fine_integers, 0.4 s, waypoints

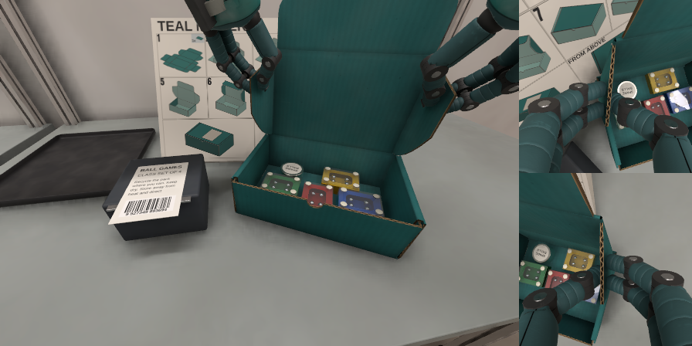R 501 -122 183, 48 18 -86, 23 -97 -7, 0, tips 0 -8 144, 12 7 146, -12 6 146. L 516 120 184, 46 -23 -86, -36 -93 6, 0, tips 0 8 145, 12 -6 146, -12 -7 146. Base. Head 16 37. Camera 191 24 257, 77 22 -60, 27 -96 0
50143,-12238,18336,-28951,-3181,-7818,0,0,-813,14446,1152,708,14632,-1152,627,14592,51609,12008,18404,28413,-5037,7652,0,0,849,14460,1152,-600,14608,-1152,-654,14592,0,0,0,2781,6421

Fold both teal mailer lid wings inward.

49505,-10657,17827,-28486,1273,-8040,0,0,546,13768,1151,-557,14083,-1152,-576,14088,50897,10592,18060,28167,-513,7909,0,0,-571,13737,1151,488,14079,-1152,679,14004,3,-13,2,2765,6427
